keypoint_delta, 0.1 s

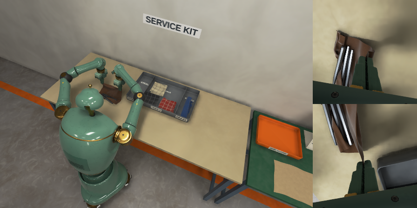R -238 1162 1070, -4 99 -10, 49 10 87, 2. L -413 1178 1161, -6 99 -9, 49 11 86, 2. Base. Camera 1287, 5 78 62, 100 -7 0

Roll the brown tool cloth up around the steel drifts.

R510512517497499495502500503 L512512518494500490499500498 B500500500
